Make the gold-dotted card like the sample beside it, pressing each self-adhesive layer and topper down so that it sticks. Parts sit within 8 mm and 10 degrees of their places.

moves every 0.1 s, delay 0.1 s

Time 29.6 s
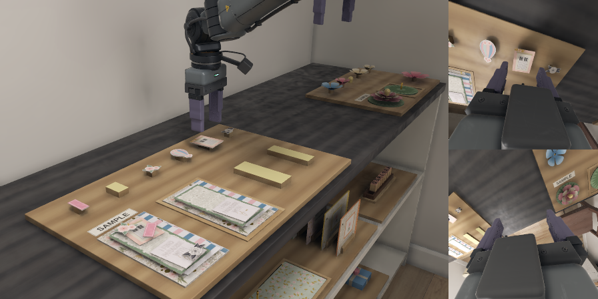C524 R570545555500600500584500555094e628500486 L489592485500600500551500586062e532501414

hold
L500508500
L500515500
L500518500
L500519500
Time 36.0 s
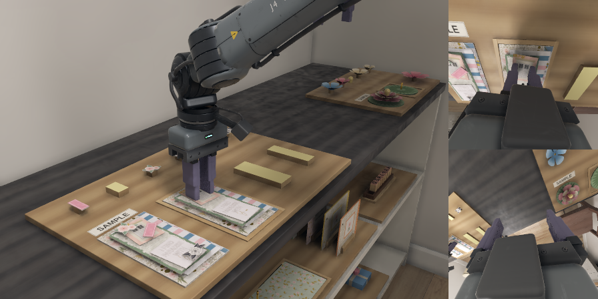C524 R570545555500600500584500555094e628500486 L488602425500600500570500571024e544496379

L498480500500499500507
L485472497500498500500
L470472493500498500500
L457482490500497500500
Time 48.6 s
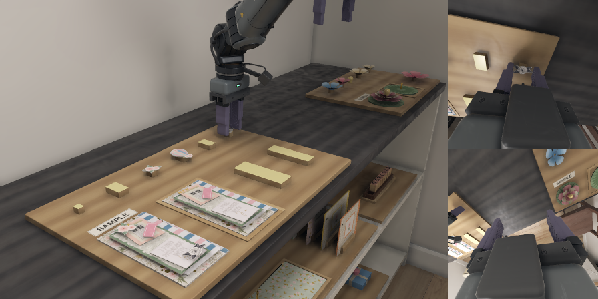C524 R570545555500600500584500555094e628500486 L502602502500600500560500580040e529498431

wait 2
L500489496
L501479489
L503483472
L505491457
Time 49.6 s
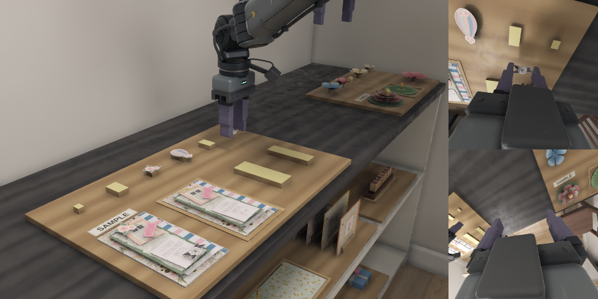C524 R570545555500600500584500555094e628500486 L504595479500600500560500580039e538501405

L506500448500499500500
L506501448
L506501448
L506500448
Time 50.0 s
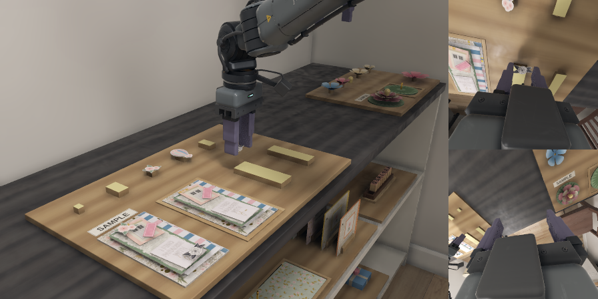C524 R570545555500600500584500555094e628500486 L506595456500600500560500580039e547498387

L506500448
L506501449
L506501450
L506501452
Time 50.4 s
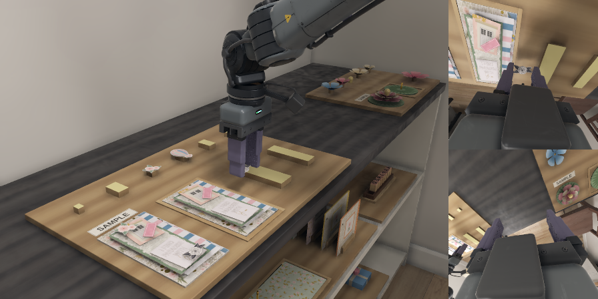C524 R570545555500600500584500555094e628500486 L508595432500600500560500580039e557491374

L505503459
L503505468
L502508481
L501509491
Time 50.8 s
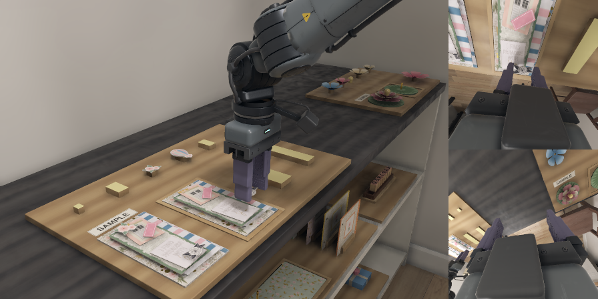C524 R570545555500600500584500555094e628500486 L510596414500600500560500580039e562485367

L500505498
hold
hold
L500505500500499500500
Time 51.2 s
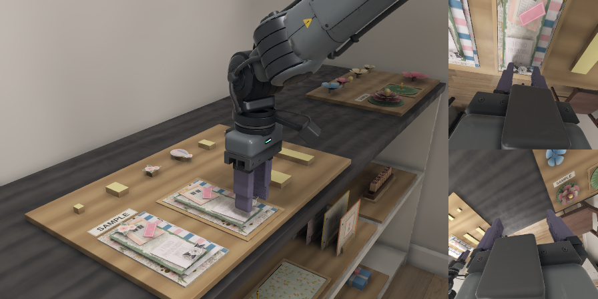C524 R570545555500600500584500555094e628500486 L510599412500600500560500580039e562485366

L500509500
L500508500
L500505500500500500510
L500502500500500500509
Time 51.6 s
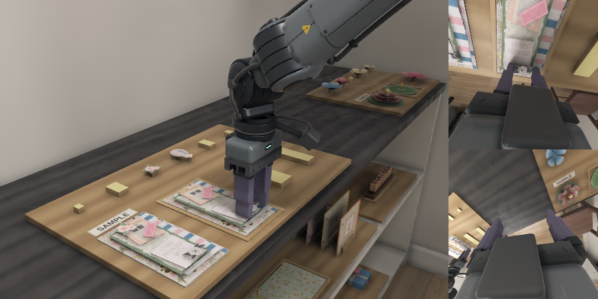C524 R570545555500600500584500555094e628500486 L510602412500600500559500581039e561486367

hold
hold
L500500500
hold
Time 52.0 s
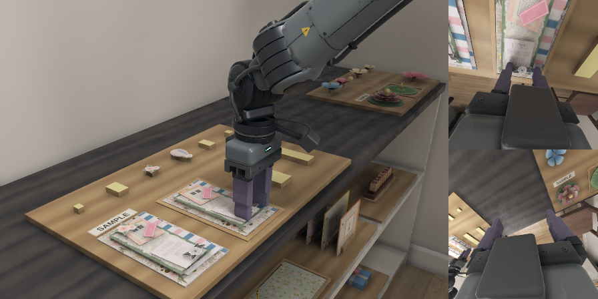C524 R570545555500600500584500555094e628500486 L510602412500600500559500581049e561486368

hold
L500495500
L500491500500500500460
L500494500500500500460
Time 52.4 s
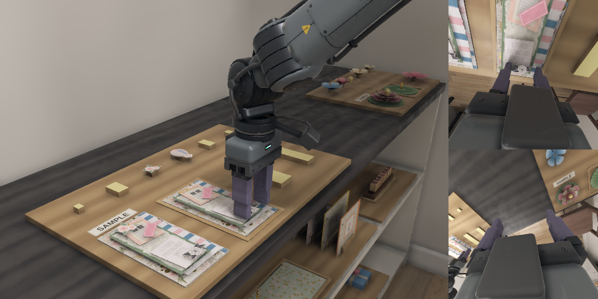C524 R570545555500600500584500555094e628500486 L510601412500600500559500581042e561486367

L500499500500500500472
L500500500
hold
hold
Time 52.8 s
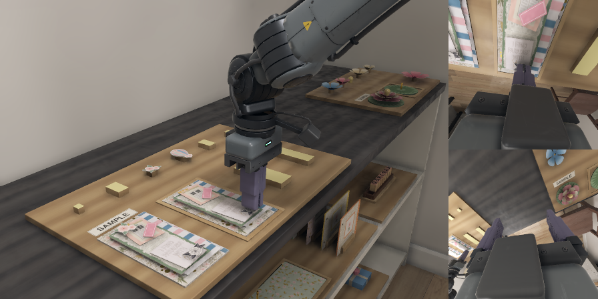C524 R570545555500600500584500555094e628500486 L510600412500600500559500581004e562486367

hold
L500503500
L500507500
L500508500
L500506500
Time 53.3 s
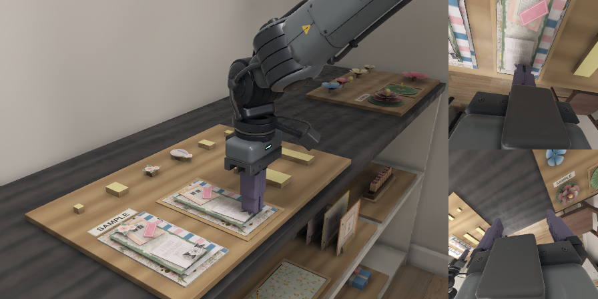C524 R570545555500600500584500555094e628500486 L510602411500600500559500581004e561486367

L500506501
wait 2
L500494500
L498482502500500500540
L487474510500499500540
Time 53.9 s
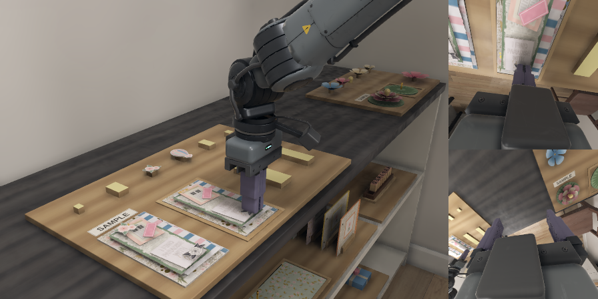C524 R570545555500600500584500555094e628500486 L510601411500600500559500581004e561486367

L476474518500498500540
L467483526500497500540
L462494529500496500540
L459499531500496500528
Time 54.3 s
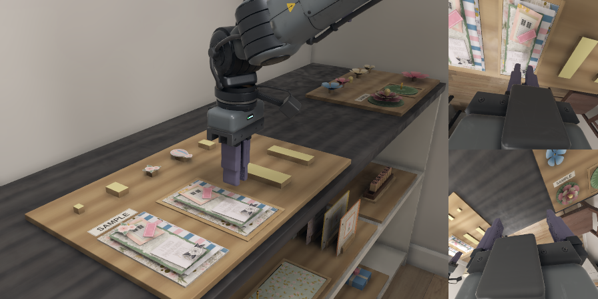C524 R570545555500600500584500555094e628500486 L501591419500600500557500582020e561488371

L459499531500497500500
L459499531500497500500
L460499531500496500500
L461499531500496500500
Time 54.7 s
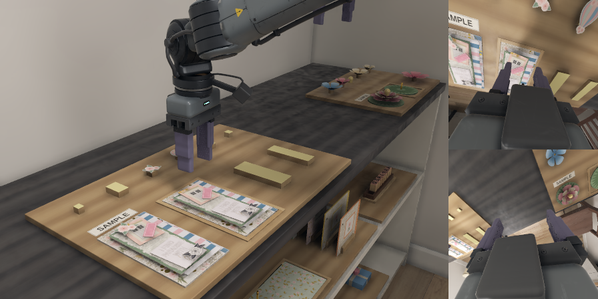C524 R570545555500600500584500555094e628500486 L483590433500600500552500585048e548497385

L463499529500497500500
L468500524500497500500
L475502518500497500500
L485505512
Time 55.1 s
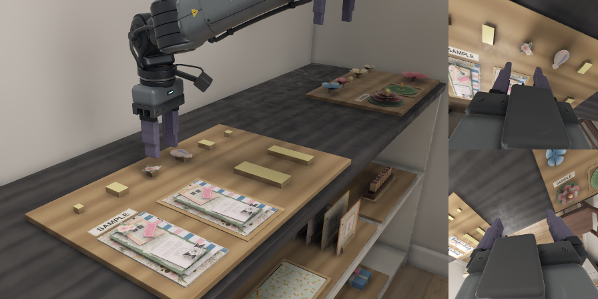C524 R570545555500600500584500555094e628500486 L467590446500600500547500588048e534501398

L492506506
L497505502
L499502500500500501500
L501500500
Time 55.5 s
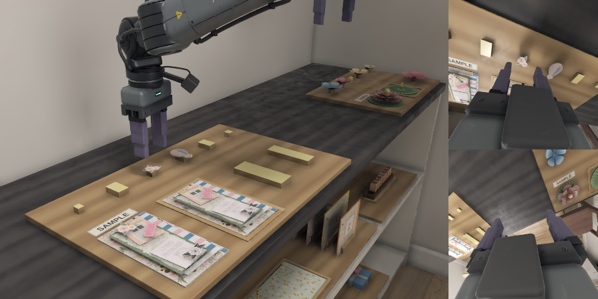C524 R570545555500600500584500555094e628500486 L463592450500600500546500589048e529501401

hold
hold
hold
L500508500
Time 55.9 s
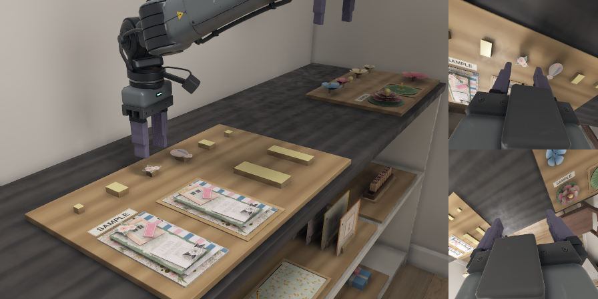C524 R570545555500600500584500555094e628500486 L463592450500600500546500589048e529501401

L500516500
L500518500
L500518500
L499514500
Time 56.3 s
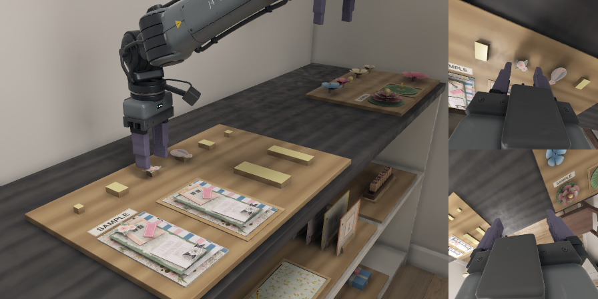C524 R570545555500600500584500555094e628500486 L463599450500600500546500589048e527501402

L499509500
hold
hold
L500500501500500500480
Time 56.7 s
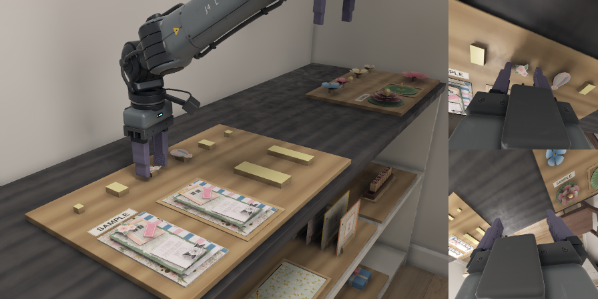C524 R570545555500600500584500555094e628500486 L463602450500600500546500589048e524501403

hold
hold
hold
hold
L501500501
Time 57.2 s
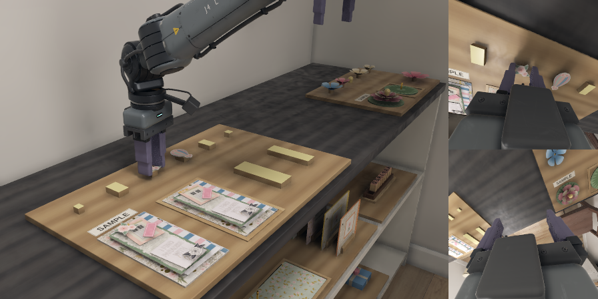C524 R570545554500600500584500555094e628500486 L463602449500600500546500589032e524501403

hold
hold
hold
L502490497
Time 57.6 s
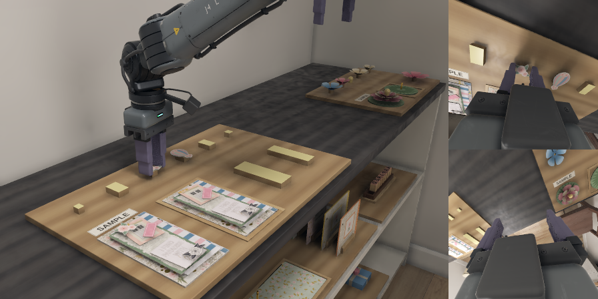C524 R570545555500600500584500555094e628500486 L463602450500600500546500589032e524501403

L506480492
L517483480
L527491469
L532497463
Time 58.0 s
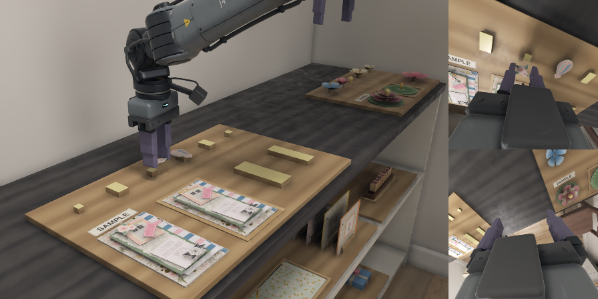C524 R570545555500600500584500555094e628500486 L468596444499600500546500589032e531501398

L531500463
L525503470
L519506477
L512508487
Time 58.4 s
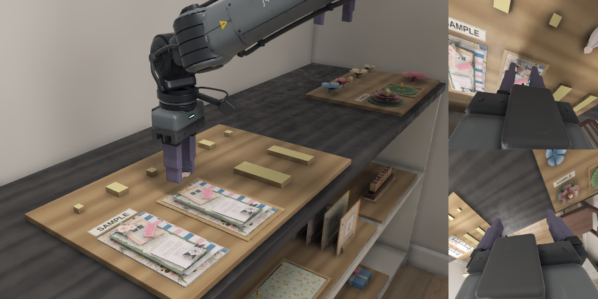C524 R570545554500600500584500555094e628500486 L480596429500600500546500589032e545498387

L505508494
L501505498
L500502500
hold
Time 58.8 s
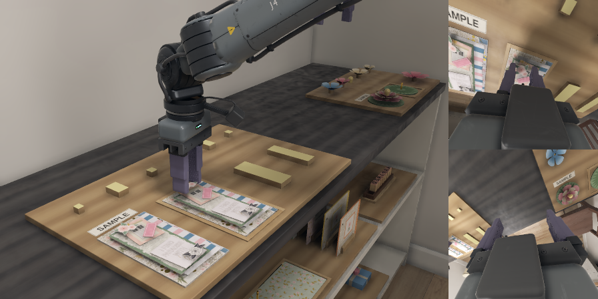C524 R570545555500600500584500555094e628500486 L482599426500600500546500589032e547497385

hold
L500504499
L499508499500499500500
L499507500
L500504501500500500510
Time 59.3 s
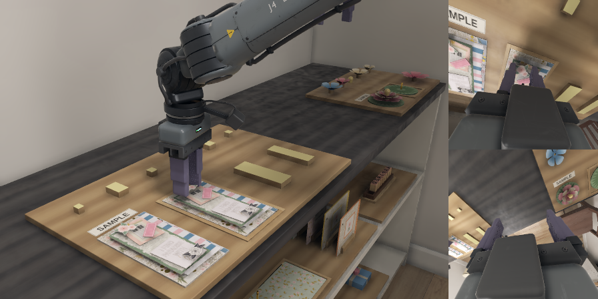C524 R570545555500600500584500555094e628500486 L482601426500600500545500589032e546497385

L501503500500500500509
hold
hold
hold
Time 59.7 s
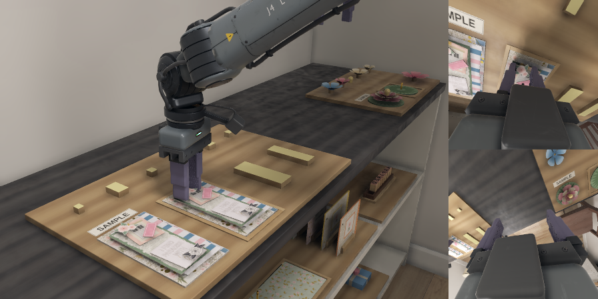C524 R570545555500600500584500555094e628500486 L482602426500600500545500589032e545498385

hold
L500499500
L500495500
L500492500
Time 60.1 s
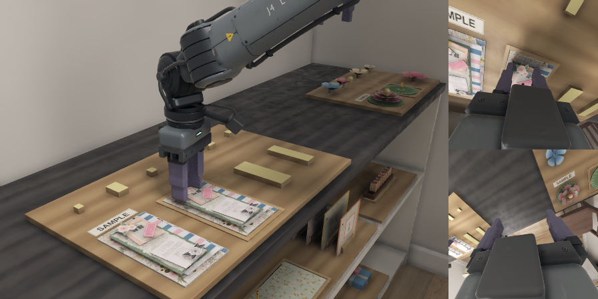C524 R570545555500600500584500555094e628500486 L482602426500600500545500589041e545498385

L500494500
hold
hold
L500500499500500500466
